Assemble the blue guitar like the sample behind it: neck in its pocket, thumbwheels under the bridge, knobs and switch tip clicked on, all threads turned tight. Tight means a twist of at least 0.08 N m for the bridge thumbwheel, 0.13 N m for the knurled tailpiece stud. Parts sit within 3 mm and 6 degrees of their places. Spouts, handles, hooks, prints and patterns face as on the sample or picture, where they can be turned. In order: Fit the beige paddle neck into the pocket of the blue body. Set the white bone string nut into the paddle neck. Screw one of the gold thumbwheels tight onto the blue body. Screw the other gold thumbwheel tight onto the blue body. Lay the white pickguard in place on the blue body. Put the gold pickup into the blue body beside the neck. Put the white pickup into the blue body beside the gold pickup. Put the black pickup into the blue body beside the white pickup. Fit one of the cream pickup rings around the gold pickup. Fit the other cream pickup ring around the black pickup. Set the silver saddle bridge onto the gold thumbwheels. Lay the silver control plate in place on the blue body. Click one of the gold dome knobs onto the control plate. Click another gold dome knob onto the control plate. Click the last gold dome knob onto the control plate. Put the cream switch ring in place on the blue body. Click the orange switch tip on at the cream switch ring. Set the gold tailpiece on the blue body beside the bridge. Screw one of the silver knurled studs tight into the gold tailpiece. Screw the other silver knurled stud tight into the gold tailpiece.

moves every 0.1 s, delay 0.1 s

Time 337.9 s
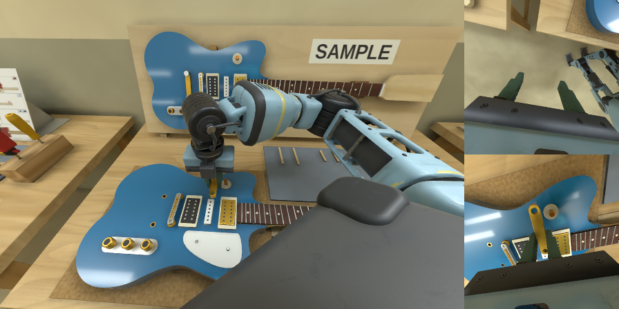C545 R485594312500600500600500496018e557551337 L386572227500600500600500493069e379541155 E468545

R442500478
R445502479
R452504482500501501500
R465506488
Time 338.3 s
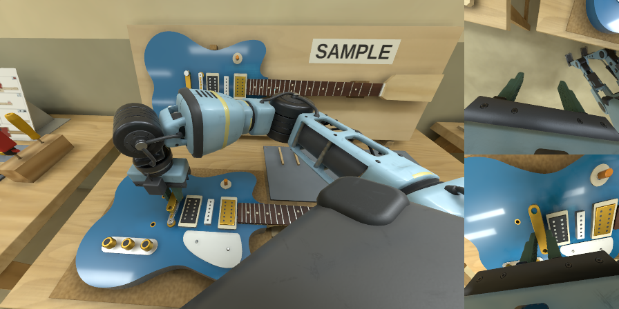C545 R460594302501600500600499496018e531551331 L386572227500600500600500493069e379541155 E468545

R479505493
R491503497
hold
R500500501
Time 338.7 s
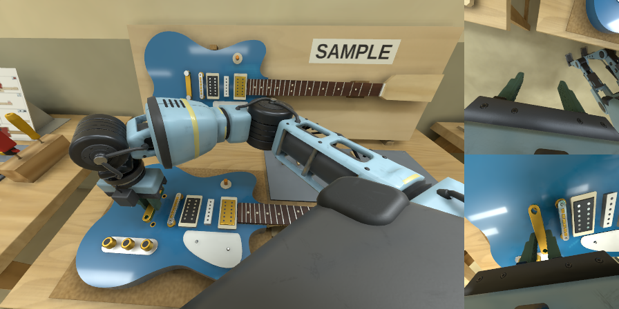C545 R449596298500600500600500495018e521551326 L386572227500600500600500493069e379541155 E468545

hold
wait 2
R500504500
R501509499
R501514499500499500500
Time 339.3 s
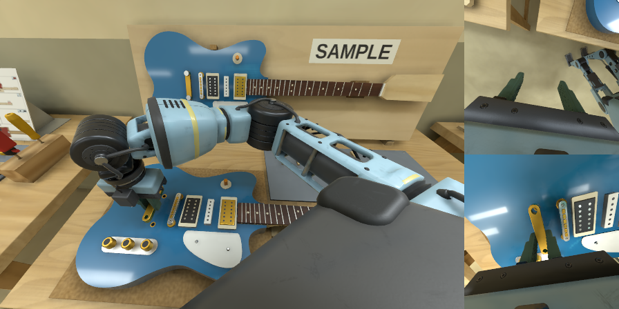C545 R449597298500600500600500495018e521552326 L386572227500600500600500493069e379541155 E468545

R501516499
R501513499
R500507499
R500503500
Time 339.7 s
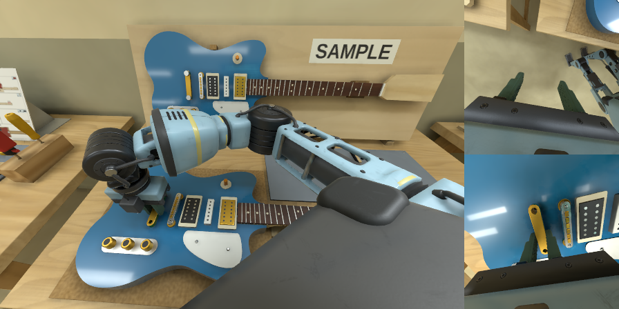C545 R449603298500600500600500496018e522555326 L386572227500600500600500493069e379541154 E468545

hold
hold
R500500500500500500510
R500500500500500500507
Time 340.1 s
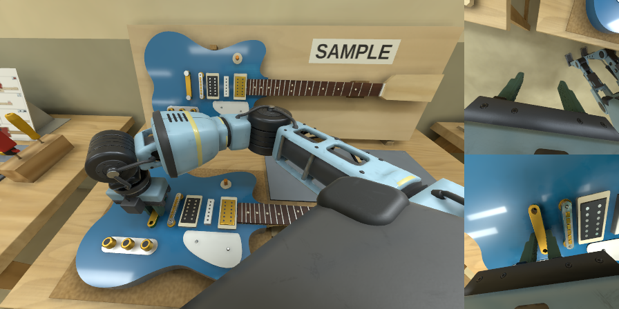C545 R449604298500600500600500496018e522555326 L386572227500600500600500493069e379541155 E468545

hold
hold
hold
hold
R500492500
